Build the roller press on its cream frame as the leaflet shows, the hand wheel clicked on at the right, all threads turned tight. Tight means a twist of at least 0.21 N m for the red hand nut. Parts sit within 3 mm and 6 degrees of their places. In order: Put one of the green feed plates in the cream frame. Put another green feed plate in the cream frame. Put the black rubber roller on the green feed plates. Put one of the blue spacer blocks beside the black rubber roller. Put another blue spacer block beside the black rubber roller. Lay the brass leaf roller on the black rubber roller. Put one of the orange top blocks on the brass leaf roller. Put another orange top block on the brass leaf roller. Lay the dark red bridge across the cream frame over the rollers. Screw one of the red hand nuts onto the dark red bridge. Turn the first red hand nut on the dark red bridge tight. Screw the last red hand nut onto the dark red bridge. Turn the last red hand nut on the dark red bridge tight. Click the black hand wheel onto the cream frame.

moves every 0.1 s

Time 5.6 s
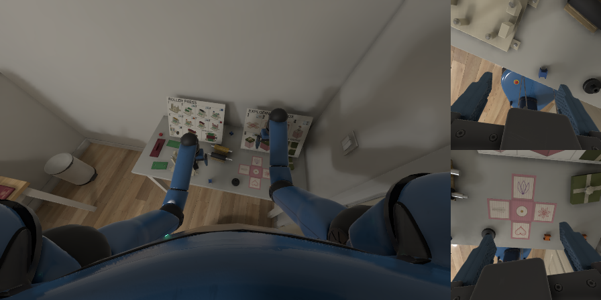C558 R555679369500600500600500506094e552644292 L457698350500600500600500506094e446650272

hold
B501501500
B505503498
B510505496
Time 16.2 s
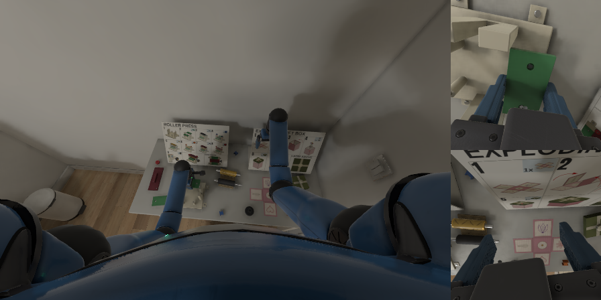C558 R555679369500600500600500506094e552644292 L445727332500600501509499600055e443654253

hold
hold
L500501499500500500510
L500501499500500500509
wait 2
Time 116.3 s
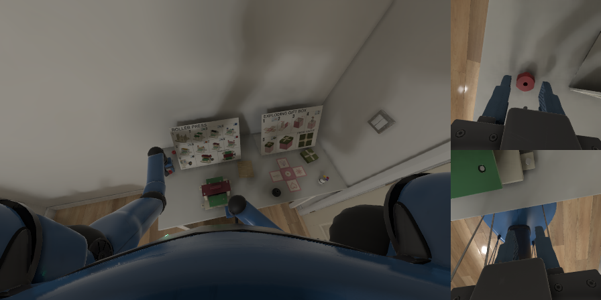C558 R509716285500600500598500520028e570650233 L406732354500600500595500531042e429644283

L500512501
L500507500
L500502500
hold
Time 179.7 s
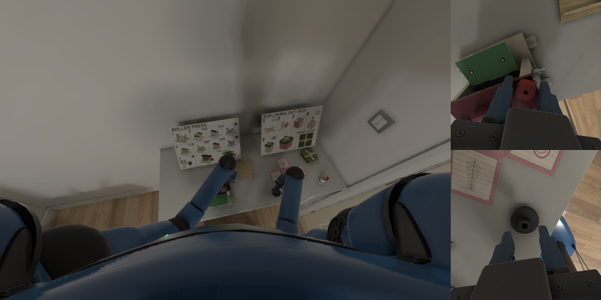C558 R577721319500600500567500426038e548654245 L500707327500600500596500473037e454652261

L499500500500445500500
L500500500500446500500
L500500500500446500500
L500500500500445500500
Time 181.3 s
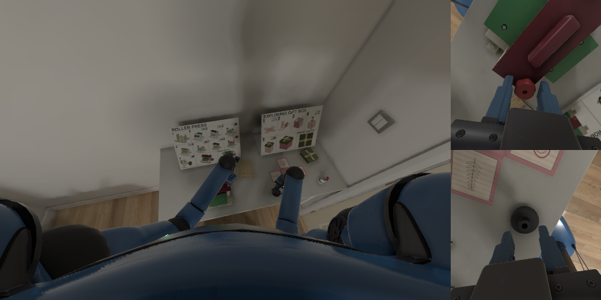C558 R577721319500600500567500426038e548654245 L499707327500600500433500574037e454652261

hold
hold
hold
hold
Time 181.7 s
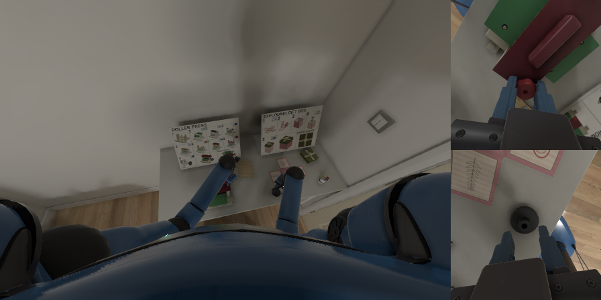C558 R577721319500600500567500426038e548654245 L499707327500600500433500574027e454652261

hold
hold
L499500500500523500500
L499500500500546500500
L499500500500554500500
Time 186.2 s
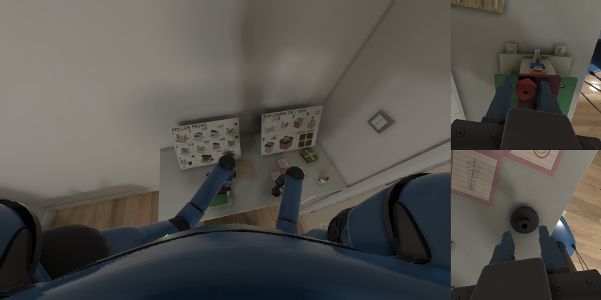C558 R577721319500600500567500426038e548654245 L499707327500600500516500401037e454652261

L500500500500445500500
L500500500500446500500
L500500500500446500500
L500500500500445500500
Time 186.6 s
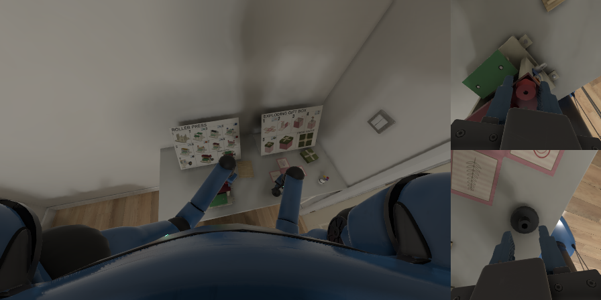C558 R577721319500600500567500426038e548654245 L500707327500600500584500445037e454652261

L500499500500445500500
L499499500500446500500
L499500500500446499500
L500500500500446499500
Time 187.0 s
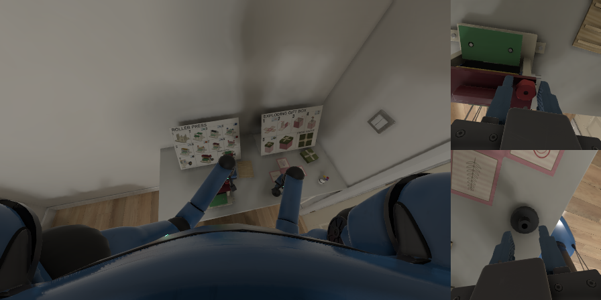C558 R577721319500600500567500426038e548654245 L499707327500600500597500525037e454652261

L500500500500445500500
L500500500500445500500
L500500499500446500500
L500499499500446500500
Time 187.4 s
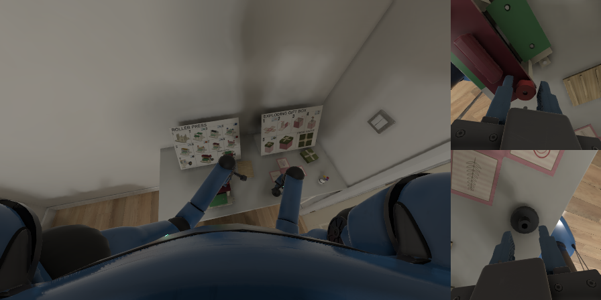C558 R577721319500600500567500426038e548654245 L499707327500600500546500589037e454652261

L500499500500446500500
L500500500500445500500
L500500500500445500500
L500500500500446500500
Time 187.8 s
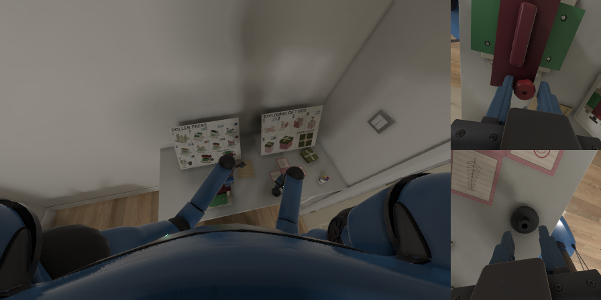C558 R577721319500600500567500426038e548654245 L499707327500600500465500594037e454652261

L500500500501450500500
L500500500501469500500
L500500500500489500500
L500499500
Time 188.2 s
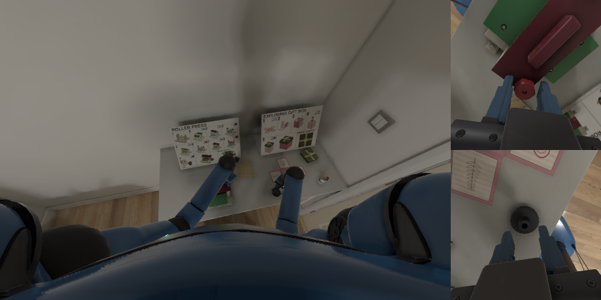C558 R577721319500600500567500426038e548654245 L499707327500600500432500573037e454652261

L500499500500500500463
hold
hold
hold
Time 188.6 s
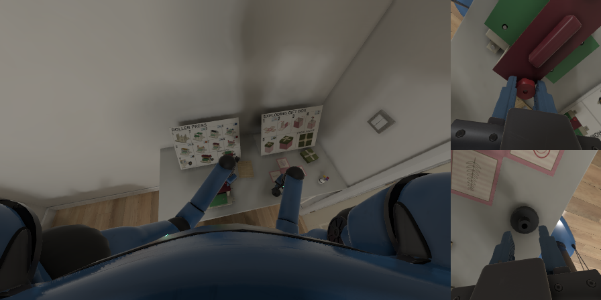C558 R577721319500600500567500426038e548654245 L499707327500600500432500574027e454652261

hold
hold
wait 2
L499500500500523500500
L499500500500547500500
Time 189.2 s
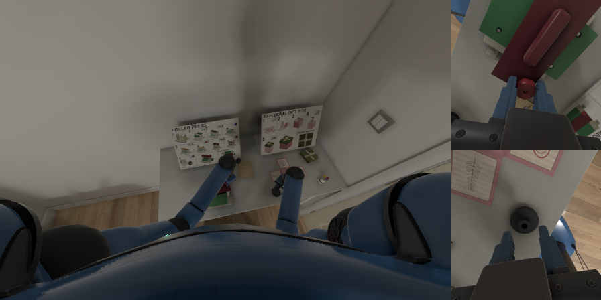C558 R577721319500600500567500426038e548654245 L499707327500600500452500588027e454652261

L499500500500555500500
L499500500500555500500
L499500501500554500500
L499500501500554500500
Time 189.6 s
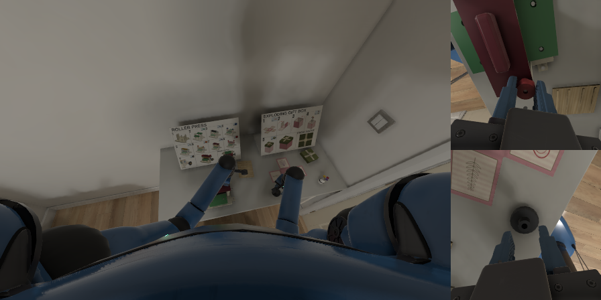C558 R577721319500600500567500426038e548654245 L499707327500600500532500595027e454652261

L499500501501555500500
L499500501501555500500
L499500501501555500500
L499500501501555500500
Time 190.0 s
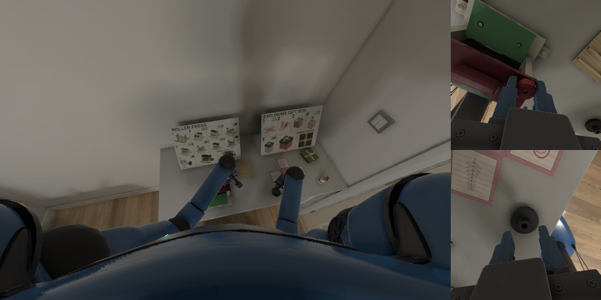C558 R577721319500600500567500426038e548654245 L499707327500600500592500539027e454652261

L499500501501555500500
L499500501500555500500
L499500501500555500500
L499500501500555500500
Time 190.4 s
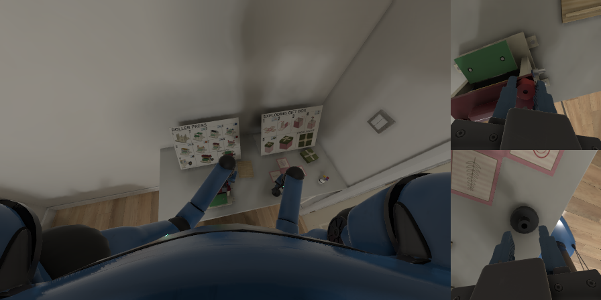C558 R577721319500600500567500426038e548654245 L499707327500600500591500458027e454652261

L499500501500555500500
L499500501500555500500
L499500501500555500500
L500500501500555500500
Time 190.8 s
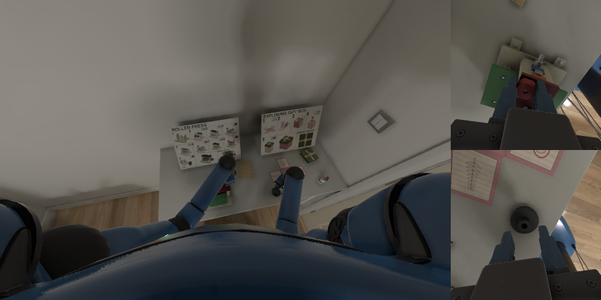C558 R577721319500600500567500426038e548654245 L499707327500600500530500405027e454652261

L500500501500555500500
L500500501500555500500
L499500501500555500500
L499500501500554500500
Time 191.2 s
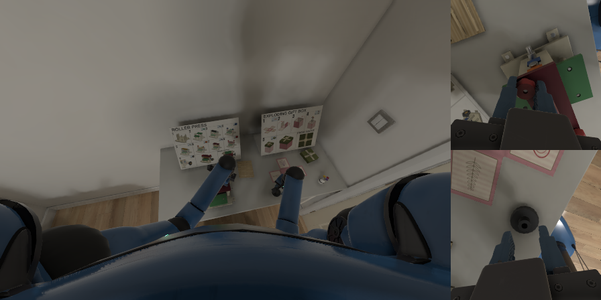C558 R577721319500600500567500426038e548654245 L499707327500600500449500414027e454652261

L499500500500554500500
L499500500500554500500
L500500500500554500500
L500500500500555501500
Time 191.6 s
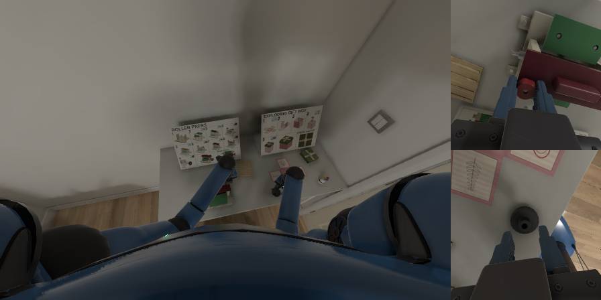C558 R577721319500600500567500426038e548654245 L500707327500600500402500480027e454652261

L499500500500555501500
L499500500500550501510
L499500500500531501500
L499500500501511500500
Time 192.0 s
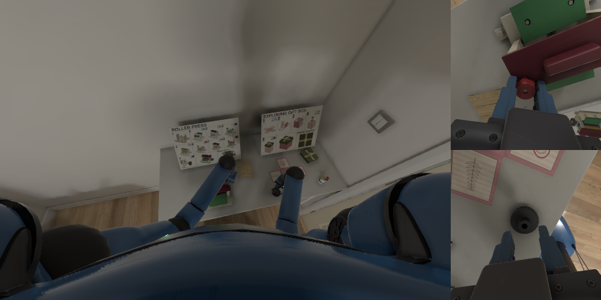C558 R577721319500600500567500426038e548654245 L499707327500600500408500538035e454652261

hold
L500500500500496501500
L500500500500477501500
L500500500500456500500
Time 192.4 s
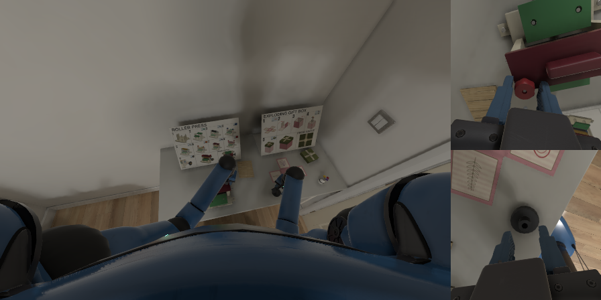C558 R577721319500600500567500426038e548654245 L499708327500600500401500515037e454652261

L500499500500447500500
L500499500500446500500
L500500500500446500500
L500500500500445500500
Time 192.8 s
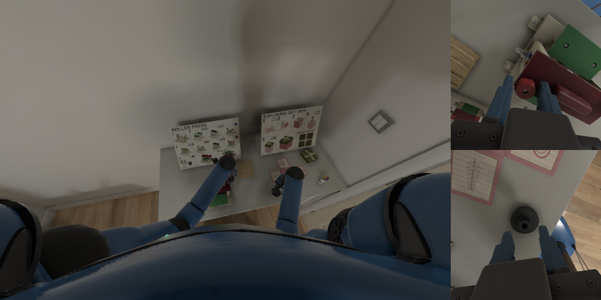C558 R577721319500600500567500426038e548654245 L499707327500600500422500437037e454652261

L500500500500445500500
L500500500500446500500
L500500500500446500500
L500499500500446500500
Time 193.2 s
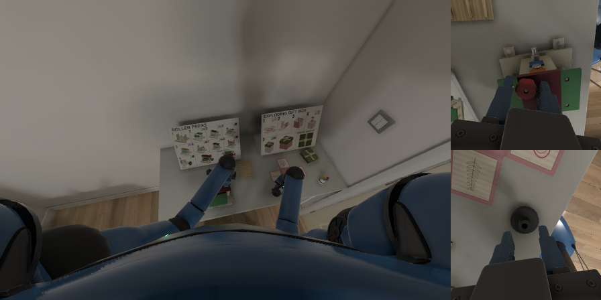C558 R577721319500600500567500426038e548654245 L499707327500600500495500400037e454652261

L500499500500445500500
L500500500500445500500
L500500500500446500500
L500500500501446500500
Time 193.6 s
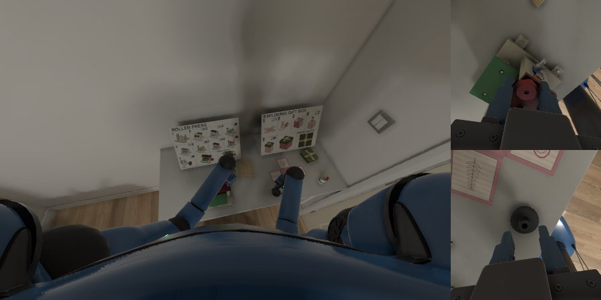C558 R577721319500600500567500426038e548654245 L499707327500600500571500429037e454652261

L500500499501446500500
L500500499500446499500
L500499500500446499500
L500500500500445500500
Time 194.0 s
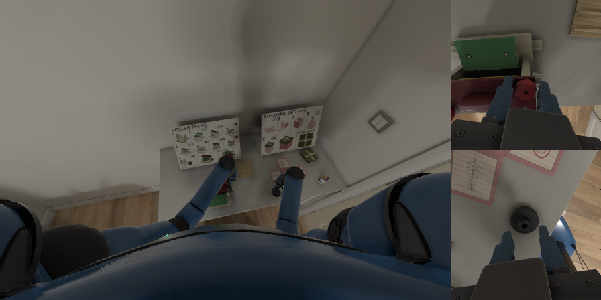C558 R577721319500600500567500426038e548654245 L499707327500600501600500505037e454652261

L500500500500445500500
L500500500500446500500
L500499500500446500500
L500499500500445499500
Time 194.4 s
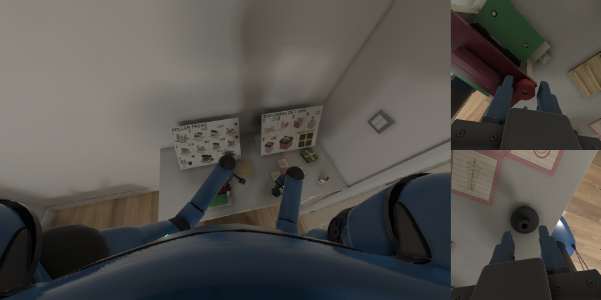C558 R577721319500600500567500426038e548654245 L499707327500600500563500577037e454652261

L500500500500445499500
L500500499500446500500
L500500500500446500500
L500500500500446500500
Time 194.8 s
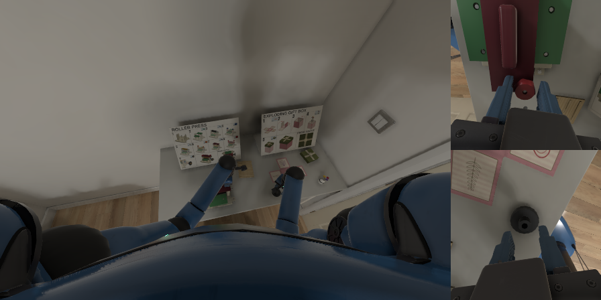C558 R577721319500600500567500426038e548654245 L499707327500600500485500599037e454652261

L500500500500446500500
L500500500500450500500
L500500500500469500500
L500499500500489500500
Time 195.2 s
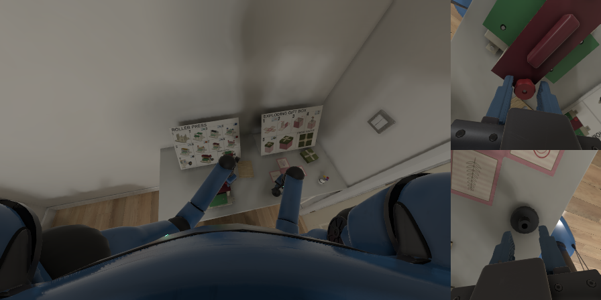C558 R577721319500600500567500426038e548654245 L499708327500600500433500574037e454652261

hold
L500500500500500500463
hold
hold
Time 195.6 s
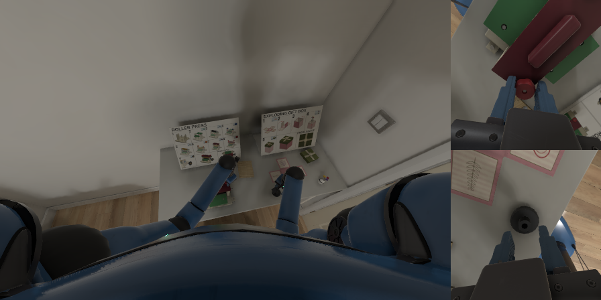C558 R577721319500600500567500426038e548654245 L500708327500600500432500574027e454652261

hold
hold
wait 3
L499499500501523500500
L499499500501547500500
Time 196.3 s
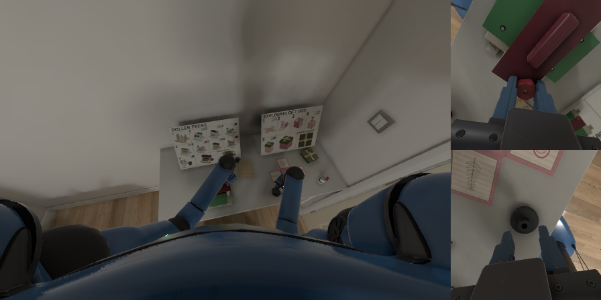C558 R577721319500600500567500426038e548654245 L499708327500600500443500582027e454652261

L499499500501554500500
L499499500501555500500
L499499501501555500500
L499499501501555500500
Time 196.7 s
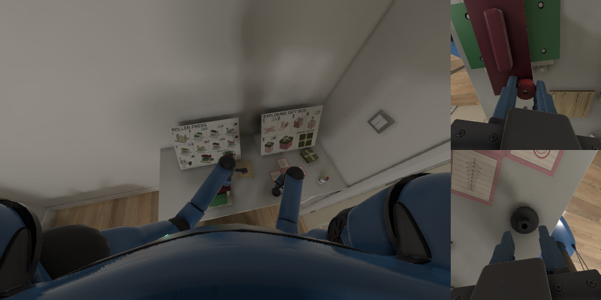C558 R577721319500600500567500426038e548654245 L499708327500600500522500597027e454652261

L499499501501555500500
L499499501501555500500
L499499501501555500500
L499499501501555500500
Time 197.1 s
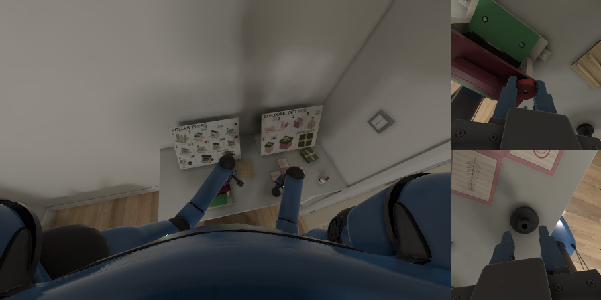C558 R577721319500600500567500426038e548654245 L499708327500600500587500549027e454652261

L499499501501555500500
L499499501500555500500
L499499501500555500500
L499499501500556500500
